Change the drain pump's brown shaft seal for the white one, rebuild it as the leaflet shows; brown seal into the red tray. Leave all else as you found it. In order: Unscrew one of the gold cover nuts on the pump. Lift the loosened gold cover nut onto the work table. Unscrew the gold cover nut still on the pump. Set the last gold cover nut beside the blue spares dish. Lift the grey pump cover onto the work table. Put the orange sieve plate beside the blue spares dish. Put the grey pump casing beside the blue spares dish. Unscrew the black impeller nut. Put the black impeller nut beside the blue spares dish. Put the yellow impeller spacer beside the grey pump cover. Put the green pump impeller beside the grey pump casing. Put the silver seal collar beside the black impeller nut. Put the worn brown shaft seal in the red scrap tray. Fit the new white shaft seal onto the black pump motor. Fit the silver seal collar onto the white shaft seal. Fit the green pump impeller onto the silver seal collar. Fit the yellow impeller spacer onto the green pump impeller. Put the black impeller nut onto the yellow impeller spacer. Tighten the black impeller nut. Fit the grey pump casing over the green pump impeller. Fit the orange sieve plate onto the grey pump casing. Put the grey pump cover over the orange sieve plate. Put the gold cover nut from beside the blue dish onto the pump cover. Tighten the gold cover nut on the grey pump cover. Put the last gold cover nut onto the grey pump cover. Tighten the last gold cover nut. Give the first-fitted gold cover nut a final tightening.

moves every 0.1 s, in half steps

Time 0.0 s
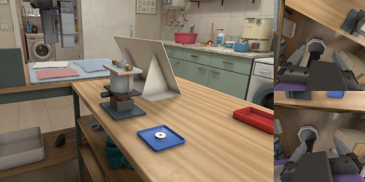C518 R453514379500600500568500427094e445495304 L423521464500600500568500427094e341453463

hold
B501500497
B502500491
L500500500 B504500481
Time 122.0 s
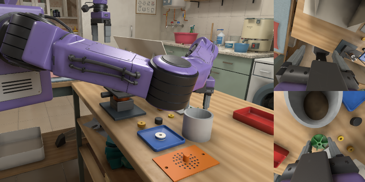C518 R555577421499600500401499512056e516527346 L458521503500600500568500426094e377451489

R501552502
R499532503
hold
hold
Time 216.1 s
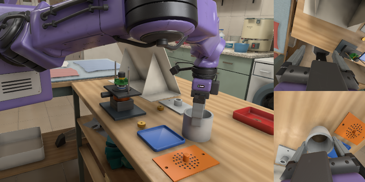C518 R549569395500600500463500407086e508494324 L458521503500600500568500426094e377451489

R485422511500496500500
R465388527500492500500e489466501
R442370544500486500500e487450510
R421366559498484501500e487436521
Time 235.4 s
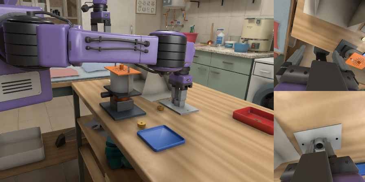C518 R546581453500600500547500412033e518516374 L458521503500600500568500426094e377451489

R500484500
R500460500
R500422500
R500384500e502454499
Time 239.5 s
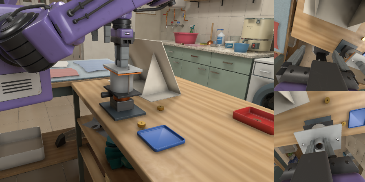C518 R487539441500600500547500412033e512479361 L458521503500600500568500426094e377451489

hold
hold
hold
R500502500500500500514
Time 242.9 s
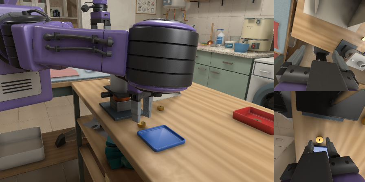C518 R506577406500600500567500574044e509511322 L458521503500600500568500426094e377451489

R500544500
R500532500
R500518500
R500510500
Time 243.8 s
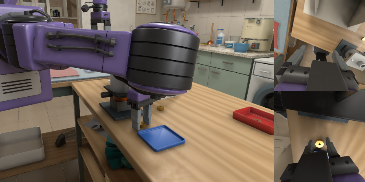C518 R506582406500600500567500574035e509513323 L458521503500600500568500426094e377451489

R500498500500500500465
hold
R500496500
R500474500
R498446501
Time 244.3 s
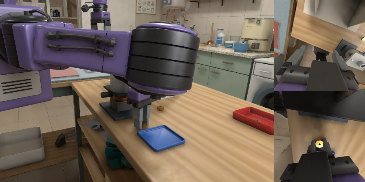C518 R506581406500600500567500574026e509512323 L458521503500600500568500426094e377451489

R498404501
R498374501500492500500
R496356509500460500500e505476509
R491354517498422501500
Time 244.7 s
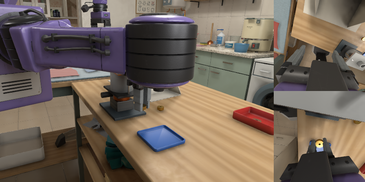C518 R506563406500600501563499578026e508509322 L458521503500600500568500426094e377451489

R483366530498388501500
R477378541498370501500 L502500499
R471392551500360500500
R467404560500358500500e530466582
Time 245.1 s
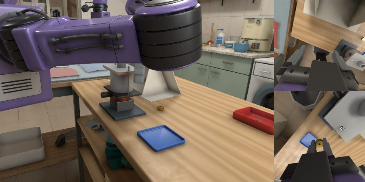C518 R503542412500600500501500600025e512503330 L458521503500600500568500426094e377451489

R464414566500358500500e530474589
R463424572500358500500 L498500501
R460430576500358500500
R458436579500358500500
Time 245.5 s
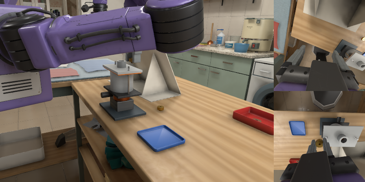C518 R497529423500600499428500570025e517498345 L458521503500600500568500426094e377451489

R453442582500360500500e511488616
R451448588501360502500e504492620
R446458595501360502500e495488620
R445468601501362502500e484478617
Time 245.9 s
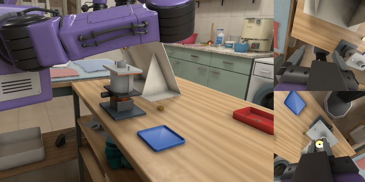C518 R489520437500600499400500497025e518496365 L458521503500600500568500426094e377451489

R445488601503374501500e480490610
R450508593503392501500e478500598
R464528566503430501500
R480538537502464499500
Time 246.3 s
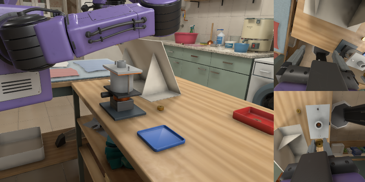C518 R481520452500600499422499437025e514495381 L458521503500600500568500426094e377451489

R494532513502488499500
hold
hold
hold
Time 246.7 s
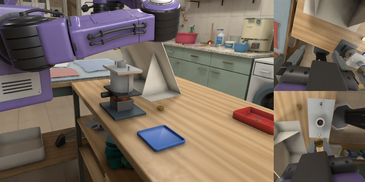C518 R480524454500600500426500433026e514498383 L458521503500600500568500426094e377451489

hold
R500520500
R500540500
R500556500
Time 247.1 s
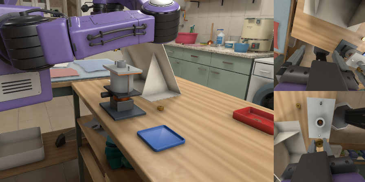C518 R480526454500600500425500433026e515499383 L458521503500600500568500426094e377451489

R500556500
R500546500
R500536500
R500530500
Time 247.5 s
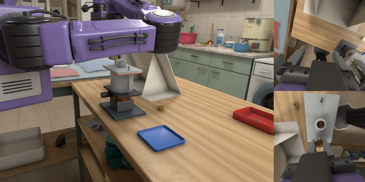C518 R480534454500600500425500433026e516505383 L458521503500600500568500426094e377451489

R500526500
R500518500
hold
hold
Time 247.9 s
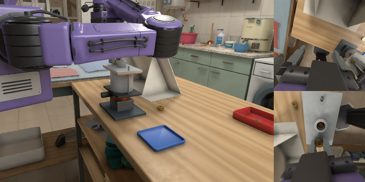C518 R480538454500600500425500433025e516508382 L458521503500600500568500426094e377451489

hold
R500502500500502500500
R500502500500512500500
R500502500500552500500e502486492
R500502500500598500500
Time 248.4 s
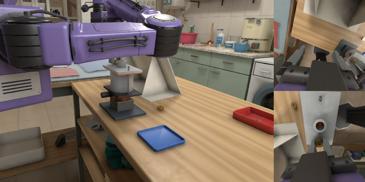C518 R480538454500600500421500439025e516507382 L458521503500600500568500426094e377451489

R500502500500636500500e500452484
R500502500500650500500
R500502500500656500500
R500502500500656500500e491438484
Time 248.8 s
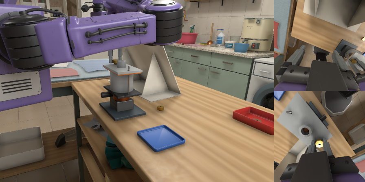C518 R480538454500600500401500514025e516498379 L458521503500600500568500426094e377451489

R500502500500656500500
R500502500500654500500e487444489
R500502500500654500500
R500502500498656501500e481442490
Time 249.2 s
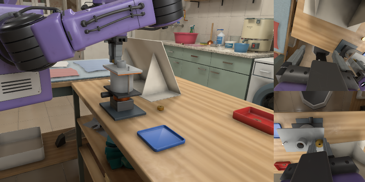C518 R480538454500600500448500585025e514488377 L458521503500600500568500426094e377451489

R500502500498656501500
R500502500500656500500e476442491
R500502500500656500500
R500502500500656500500e471442494
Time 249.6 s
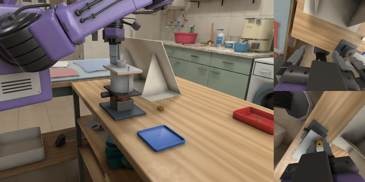C518 R480538454500600500533500594025e510478375 L458521503500600500568500426094e377451489

R500502500500656500500
R500502500500656500500e461442497
R500502500498656501500
R500502500498654501500e453442502
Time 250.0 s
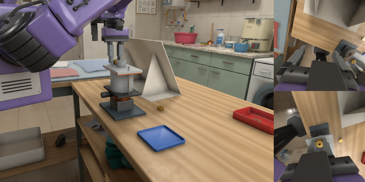C518 R480538454500600500594500534025e504468375 L458521503500600500568500426094e377451489

R500502500498654501500
R500502500500654500500e445442504
R500502500500656500500
R500502500500656500500e433446508
